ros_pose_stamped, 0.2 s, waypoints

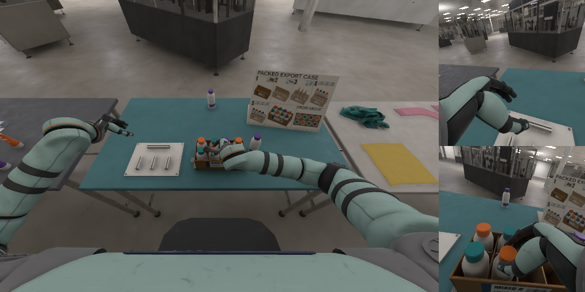R 432 24 130, 17 52 -84, 94 -34 -2, 25, tips 12 19 104, 20 55 106, 5 57 105. L 447 350 242, 39 -43 -82, -74 -67 0, 44, tips 13 -11 105, 20 -67 105, 5 -68 105. Base. Head 0 53. Camera 71 2 650, 59 0 -81, 0 -100 0
right_pose: {position: {x: 0.4319, y: 0.0238, z: 0.1299}, orientation: {x: -0.787, y: -0.548, z: -0.228, w: 0.170}}
right_gripper: {position: 0.0248}
right_thumb: {thumb_x: 0.0122, thumb_y: 0.0187, thumb_z: 0.1044}
right_index: {index_x: 0.0204, index_y: 0.0548, index_z: 0.1058}
right_middle: {middle_x: 0.0049, middle_y: 0.0575, middle_z: 0.1054}
left_pose: {position: {x: 0.4475, y: 0.3501, z: 0.2421}, orientation: {x: 0.870, y: -0.388, z: 0.277, w: 0.124}}
left_gripper: {position: 0.0438}
left_thumb: {thumb_x: 0.0125, thumb_y: -0.0109, thumb_z: 0.1047}
left_index: {index_x: 0.0198, index_y: -0.0670, index_z: 0.1055}
left_middle: {middle_x: 0.0051, middle_y: -0.0676, middle_z: 0.1050}
base: {forward: 0.0000, left: 0.0000, turn_left: 0.000}
head: {pan: 0.001, tilt: 0.926}

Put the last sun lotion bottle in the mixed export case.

right_pose: {position: {x: 0.4314, y: 0.0242, z: 0.1294}, orientation: {x: -0.787, y: -0.548, z: -0.228, w: 0.171}}
right_gripper: {position: 0.0256}
right_thumb: {thumb_x: 0.0122, thumb_y: 0.0175, thumb_z: 0.1044}
right_index: {index_x: 0.0204, index_y: 0.0555, index_z: 0.1055}
right_middle: {middle_x: 0.0049, middle_y: 0.0584, middle_z: 0.1054}
left_pose: {position: {x: 0.4474, y: 0.3502, z: 0.2421}, orientation: {x: 0.870, y: -0.388, z: 0.278, w: 0.124}}
left_gripper: {position: 0.0441}
left_thumb: {thumb_x: 0.0126, thumb_y: -0.0106, thumb_z: 0.1048}
left_index: {index_x: 0.0197, index_y: -0.0672, index_z: 0.1055}
left_middle: {middle_x: 0.0050, middle_y: -0.0676, middle_z: 0.1050}
base: {forward: -0.0002, left: 0.0001, turn_left: 0.000}
